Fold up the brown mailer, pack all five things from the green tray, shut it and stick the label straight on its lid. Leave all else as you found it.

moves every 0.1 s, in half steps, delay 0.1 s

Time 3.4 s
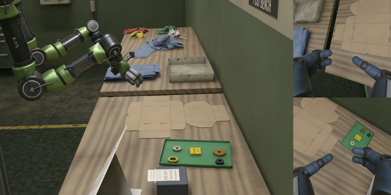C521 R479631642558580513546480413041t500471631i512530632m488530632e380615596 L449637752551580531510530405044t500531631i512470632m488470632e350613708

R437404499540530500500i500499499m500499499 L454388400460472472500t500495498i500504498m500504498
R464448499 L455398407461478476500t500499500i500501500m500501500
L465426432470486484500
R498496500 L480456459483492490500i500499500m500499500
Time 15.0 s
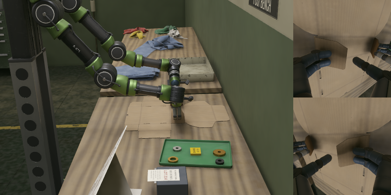C521 R528695708503588547498547412047t500468630i512531631m488533631e442630666 L530695744500588453495453412047t500532630i512469631m488467631e447628781

R467438437471502504500 L471438564530500502500
R473458450475502503500 L477460551524500499500m500502500
R482476469 L485476532516500500500
Lm500501499
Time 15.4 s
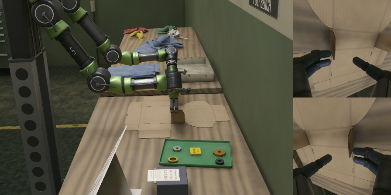C521 R524684698502594534496534406046t500468630i512531631m488532631e435634665 L526684754499594466496466406047t500532630i512469631m488468631e441633782

L495496505
R496498497
hold
L498498500
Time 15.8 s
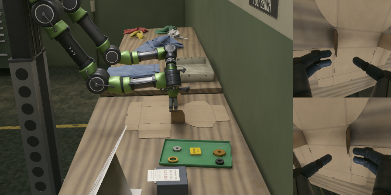C521 R523683696501595531496531405046t500468630i512531631m488532631e435635665 L525683756499595469496469405046t500532630i512469631m488469630e440633782

hold
R473504494496498499500 L475504508504500501500
R430514482490498501500 L430514522508500499500
R385524471486500500500 L387524538514500500500
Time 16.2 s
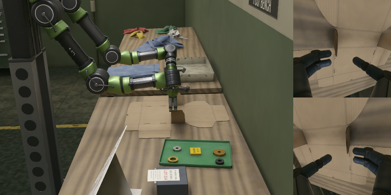C521 R522683696501595531496531405046t500468630i512531631m488532631e434635665 L525683757499595469496469405046t500532630i512469631m488469630e440633782

R359526466484500500500 L360526545516500498500
R348528464482500501500 L352526548518500499500
R350530464482500501500 L352528550518500499500
R352532463481500503500 L353532550518500501500
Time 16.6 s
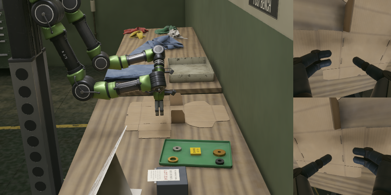C521 R503687691502597523497523403046t500468630i512531631m488532631e415644665 L505687763500597477496477403046t500532630i512469631m488469630e420643781

R352532463482500501500 L355532550518500501500
R365542467484500502500 L369544542516500502500
R390562476488500502500 L393564531514500502500
R427578488 L427580518
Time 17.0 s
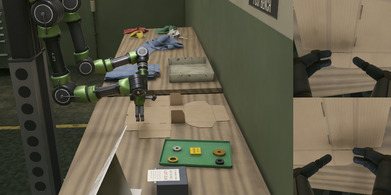C521 R479693684501599513496513401046t500468630i512531631m488532631e392648666 L482693771500599487496487401046t500532630i512469631m488469630e398648779

R462584499 L461584507504500501500
R485568508502500500500 L485566494498500500500
R495540520504500501500 L495540479496500501500
R499516524504500499500 L497516475
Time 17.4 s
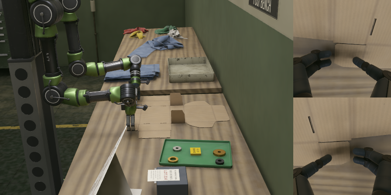C521 R470705683500600510496510401046t500468630i512531631m488532631e383648667 L473705773500600490496490401046t500532630i512469631m488469630e390648777

R497504520 L497502479496500499500
R498502514m500499501 L496500487i500500501m500500501
R497500510 L497498492m500502501
R497496508i500496500 L497494493i500504501
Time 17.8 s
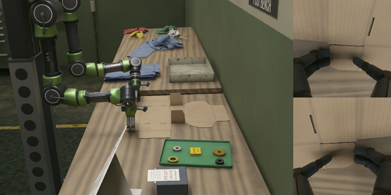C521 R470707686501599511496511401049t500468630i512534630m488534630e383648667 L473707771500599489496489401049t500532630i512466630m488466630e389648777

R497490506m500495500 L497490495i500505500m500505500
R497478506i500494500m500494500 L497478493
R497464510i500494499m500493499 L497464492i500506499m500506499
R498448516504500501500i500493499 L496448483i500507499m500507499
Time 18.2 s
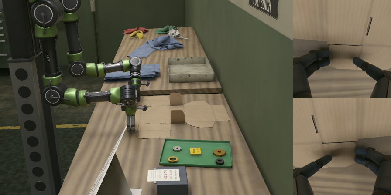C521 R470705686501599511496511401049t500468630i512535632m488535632e382648667 L473705770500599488497488401050t500532630i512465632m488465632e389648777

R500436528506500501500i500492498m500492498 L496438471496500501500i500508498m500508499
R500432542512500500500i500491498m500491498 L496434457490500501500i500509498m500509498
R502434559520498499500i500490497m500490497 L496434441480500501500i500510497m500510498
R502444571531498498500m500489497 L494444428469502502500i500511497m500511497
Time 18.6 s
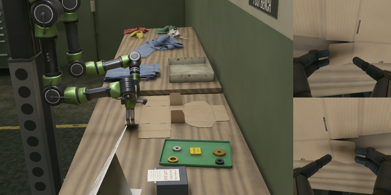C521 R470696689501599513496513401050t500468630i512536632m488536632e383648667 L473696768500599487497487401051t500532630i512464632m488464632e389648777

R503460581541498498500i500489498m500489498 L493460418459502502500i500511497m500511498
R502480585547500499500m500491500 L494480416451502503500i500509499m500509500
R502498587551500499500 L494498416447500503500
R501522575545500496500i500502503m500501503 L494522426454500499500i500499503m500499503
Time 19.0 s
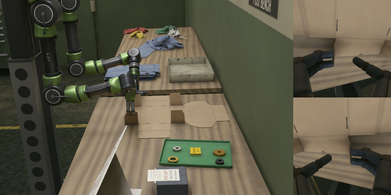C521 R470687701502595530497530405038t500468630i512523627m488524627e383648667 L472687756499595470496470405039t500532630i512476627m488476627e389648777

R500550555533500495500i500505504m500505504 L496550445468500495500i500495504m500495504
R499568532520500491500i500506502m500505503 L495570465483500493500i500493503m500494504
R497578520507500491500i500506501m500506502 L495580479491500493500i500494501m500494503
R496568512503500492500m500506502 L495568489497500493500i500495500m500494502
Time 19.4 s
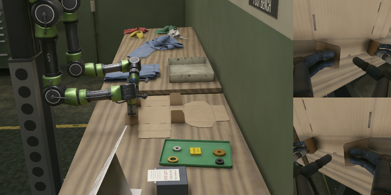C521 R471693711503587549498549413040t500468630i512526630m488525630e382648667 L472693745500587451495451413041t500532630i512474630m488475630e387648777

R497544506m500506501 L497544495m500494501
R499502496500500500500m500505501 L499502504502500498500
R498456486495500505500 L500458514503500505500m500495500
R502428472491500509500m500504501 L504428527509500507500
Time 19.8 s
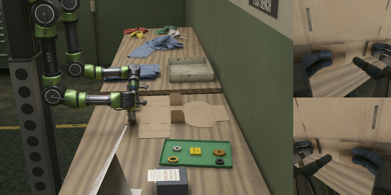C521 R471702712506587550499550413045t500468630i512530630m488530631e382648667 L472702744502587450494450413045t500532630i512469631m488471631e387648777

R508414457485500508500m500503500 L512414542517498508500
R516418442477500507500m500501500 L520418555523498505500m500499500
R526428431469500504500m500499499 L531428567532500503500m500502499
R538452417467500503500m500498499 L545450579532500501500
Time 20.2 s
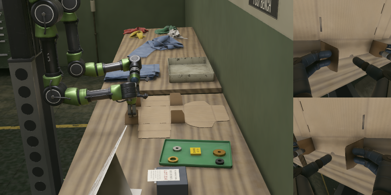C521 R472690706502590543497543410047t500468630i512531630m488533631e384648667 L473690750499590457497457410047t500532630i512469631m488466631e389648777

R552484402469500502500 L560484591530500500500
R564512390475500503500 L572512603524500499500
R571526385478500501500m500499500 L579526608522500499500
R571532383480500501500 L583530611520500499500
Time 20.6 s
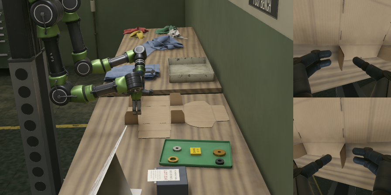C521 R479685691501596528497528404046t500468630i512531631m488532630e393648666 L482685764499596472497472404047t500532630i512469631m488468630e399648779

R571532383478500501500 L583532611522500499500
R569532383478500501500 L579532610520500499500
R569530387480500501500 L576530606521500497500
R558524407482500499500 L562524588516500498500
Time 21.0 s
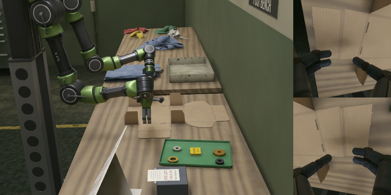C521 R491691672500599517497517401045t500468630i512531631m488531630e406646663 L496691783499599483497483402047t500532630i512469631m488468630e414644785

R537516439 L542516559512500498500
R517508468 L522506531
L506500513504500499500
L499498504
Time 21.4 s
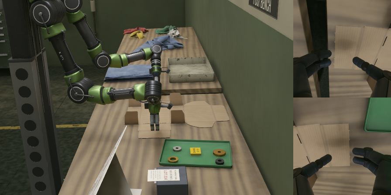C521 R499694660500600510497510401045t500468630i512531631m488531630e415643659 L504694795499600490496490401047t500532630i512469631m488468630e423641789

hold
hold
R500500500
hold
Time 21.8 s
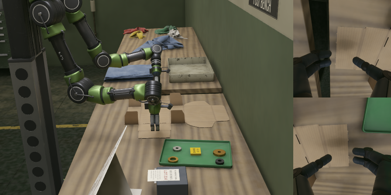C521 R499694659500600509497509400045t500468630i512531631m488531630e415643659 L504694795500600491496491400047t500532630i512469631m488468630e424641789

R498516500 L498516498
R497546504 L499546496
R497570506 L499570494
R499574508502502500500 L499574492498500500500
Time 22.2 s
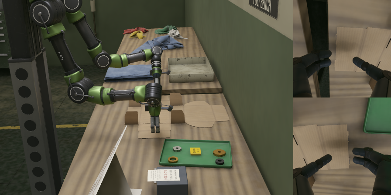C521 R499698659500600509497509400045t500468630i512531631m488531630e415643659 L505698795500600491496491400047t500532630i512469631m488468630e424641789

R500556512504502499500 L500558488496500499500
R499532520506500499500 L497532477494500499500
R499512524 L497512475
R497502520 L495502479
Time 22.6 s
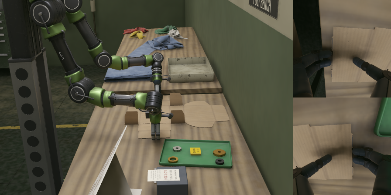C521 R500707662501599511496511401045t500468630i512531630m488531630e415643659 L505707793500599489496489401046t500532630i512469630m488469630e425640789

R498502514502500500500i500500501 L496500487i500500501
R497500510 L497498492m500502501
R497496508 L497494493i500504501m500504501
R497490506i500496500m500496500 L497490493i500505500m500505500
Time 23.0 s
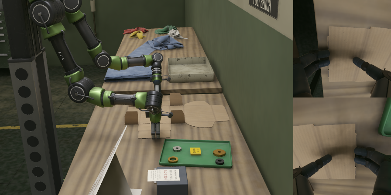C521 R500706663501599511496511401049t500468630i512535631m488535631e415643660 L505706791500599489496489401050t500532630i512465631m488465631e424641788

R497482506i500495500m500495500 L497482493m500506500
R497472508i500494499m500494500 L497472492i500506499m500507499
R496460512502500500500i500493499m500493499 L496460487496500499500i500507499
R497452518504500501500i500492498m500492498 L495452481494502501500i500508498m500508498
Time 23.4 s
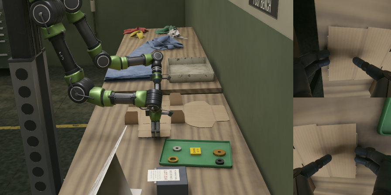C521 R500704663501599512496512401050t500468630i512535632m488535632e415644660 L505704791500599489497489401050t500532630i512465632m488465632e424641788

R498450526506500499500i500491498m500491498 L494450473i500509498m500509498
R499450532508500499500i500490498m500490498 L495452467494502501500i500510497m500510497
R499460534i500489497m500489497 L495462467494500501500m500511497
R498474528i500488497m500488497 L496476471i500511497m500511497
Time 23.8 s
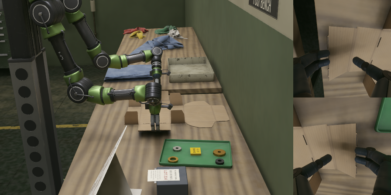C521 R500695666501599514496514401050t500468630i512536632m488536632e414644660 L505695788500599487496487401050t500532630i512465632m488465631e423641788

Ri500488497m500487497 Li500511497m500511497
R498500514i500489497 L496500485m500510498
Ri500490498m500490499 Lm500509499
Ri500492499
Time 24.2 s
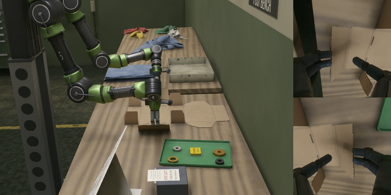C521 R500692668501599514496514401044t500468630i512529629m488530628e414644661 L505692786500599486497486401044t500532630i512471628m488471628e423641787

Ri500494500 Li500505501m500506501
Ri500495501m500495502 Lm500504501
Ri500496502m500496502 Li500503502m500503502
Ri500497502m500497503 Li500502502m500503502
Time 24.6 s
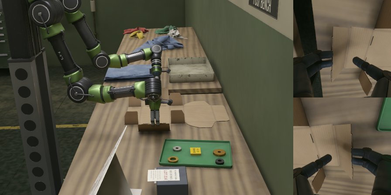C521 R500692668501599514496514401042t500468630i512527628m488528628e415644661 L505692786500599486496486401043t500532630i512472628m488472628e423641787

R497510506504498501500i500498502m500497503 L496510497m500502503
R496508485508498501500i500498502m500498503 L497510518492500501500i500502502
R495514461514498500500i500498502 L498516540486500500500i500501502m500502502
R496550445520500499500 L498550556480500501500
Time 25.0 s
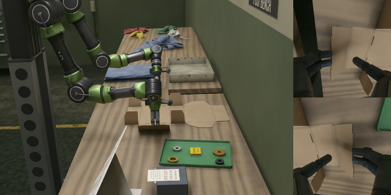C521 R500692667501599516496516401044t500468630i512529631m488529631e415644660 L505693787500599484496484401044t500532630i512471631m488471631e423641787

R496582445522500499500i500499500m500499500 L498580556480500501500i500500501m500501500
R495578477510500499500i500503499m500503499 L497576522490500501500i500498500m500497500
R497550518496500499500i500504499m500504499 L495550481504500499500i500497499m500496499
R499520550484500500500 L495520449514500498500
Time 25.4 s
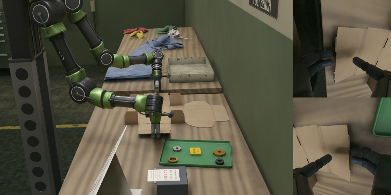C521 R500704661500597525496525403043t500468630i512528631m488528631e417642656 L505704794499597475497475403044t500532630i512471632m488471631e427639793

R499508564478500499500 L493506434520500499500
R500496573474500500500 L494496426527500498500
R501488577470500500500 L495490421531500498500
R502484569469500502500 L496486431531500498500
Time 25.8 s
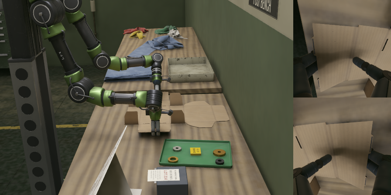C521 R500705671500599513497513401046t500468630i512531631m488531631e415644661 L504705784499599487496487401047t500532630i512469631m488468631e423641787

R501486553472500500500 L496486445529500498500
R500490542480500499500 L496490457520500499500m500501500
R498492540488500500500m500498499 L495492461512500500500
R499494532i500494499m500495499 L496494469i500506499m500506499
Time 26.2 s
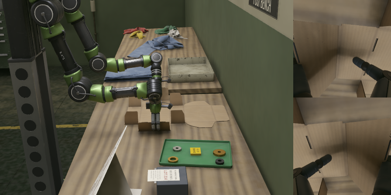C521 R500703679500600498496498400051t500468630i512536631m488536632e413644665 L504703775500600502496502400051t500532630i512464631m488464631e419643781

R499492518i500493499m500494498 L497492481i500507499m500507499
R497476506506500499500i500493499m500493499 L497474493494500499500m500507499
R498454502514500498500i500493499m500493499 L496454497486502500500i500507499m500507499
R498432512520500499500m500494499 L498432488480500501500
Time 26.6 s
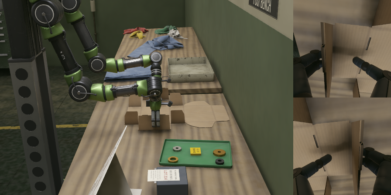C521 R500701682500600498496498400047t500468630i512533631m488533631e413644666 L504701773500600502496502400048t500532630i512467631m488467631e418644780

R498422526524500499500i500495499 L496422473476500501500i500505499m500505499
R499420546526500500500 L497420453474500500500
R499426561528500500500m500497499 L495426439471500502500i500503499m500503499
R502436573530500500500i500498499m500498499 L494438426471502502500i500502499m500502499
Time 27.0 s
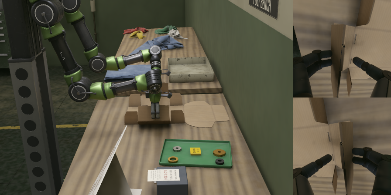C521 R501689686501599511496511401044t500468630i512529631m488529630e413644666 L504689768500599489496489401044t500532630i512471631m488471631e419643781

R503450581533500499500i500499499m500499499 L495448419469500502500i500501499
R502462587533500499500 L494462412467500501500i500500499m500501499
R502472585533500499500m500501500 L494474414467500501500m500500499
R501484563524500499500i500501500 L495484437475500503500i500499500m500499500
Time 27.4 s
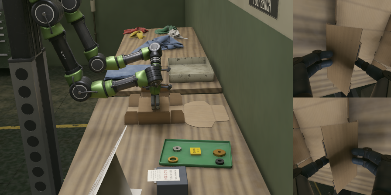C521 R501681700501596528496528404043t500468630i512529630m488528630e414644667 L503680754499596473496473404044t500532630i512472630m488472630e419643780

R500494528512500500500m500502501 L496494471488500500500i500498501
R497510477492500501500m500502501 L499510522508500499500i500498501m500499501
R495522433474500500500i500501501 L501522567525500497500i500498501m500499501
R494528400465500501500m500502501 L502528599535500499500m500498501
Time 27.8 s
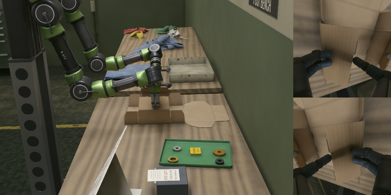C521 R501680704501595532496532405044t500468630i512529630m488530630e414644667 L503680750499595468496468405045t500532630i512470630m488471630e418643779

R494520388464500501500i500502501m500502501 L504520612537500497500i500498501
R493496394464500495500 L503494605535500493500i500499500m500498501
R493466410467502487500 L501464589531498484500
R494434443471502478500 L500434559526498475500
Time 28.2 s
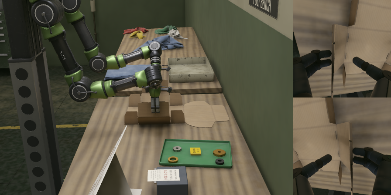C521 R501682686502599513496513401046t500468630i512531631m488531631e414644666 L504682768501599487496487401047t500532630i512468631m488469631e419643781

R494418471476502472500m500499500 L496420528522498471500i500501500
R495430491483500477500 L497430508516498476500
R498456498490500484500 L498456500508500485500
L500480500503500492500
